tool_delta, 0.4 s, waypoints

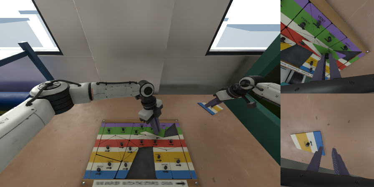R 475 486 421, -7 95 32, -98 -1 -18, 32. L 91 487 242, 27 93 -25, 65 2 76, 11. Base. Head 0 42. Camera 565, 0 67 74, 100 0 0

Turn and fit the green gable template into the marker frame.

R477422521503494505500 L459572532484500465489 B500500500
